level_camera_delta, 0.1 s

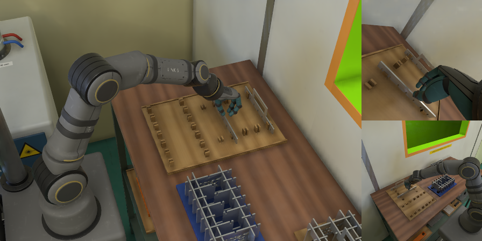R 131 959 952, 2 100 1, 95 -2 33, 7, tips 13 30 105, 18 50 105, 3 49 105. Base. Camera 1015, 0 72 69, 100 0 0

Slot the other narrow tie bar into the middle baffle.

R499502499500500500503t500498500i500501500m500502500 B500500500
